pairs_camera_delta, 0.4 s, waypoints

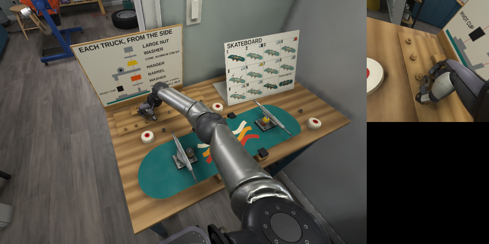R -172 -13 804, 4 76 65, -87 -30 40, 23, tips 14 15 90, 13 64 91, 5 36 62, -8 34 55. Base. Head -25 52. Camera 634, 0 -62 -79

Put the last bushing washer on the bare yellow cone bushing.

position x=+0 y=+1 z=+0 rotation rx=+0.1 ry=+0.0 rz=+0.0 grip=-7 thumb thumb_x=+0 thumb_y=+5 thumb_z=+0 index index_x=+0 index_y=-5 index_z=+0 middle middle_x=+0 middle_y=+0 middle_z=+0 ring ring_x=+0 ring_y=+0 ring_z=+0 | base forward=+0 left=+0 turn_left=+0.0
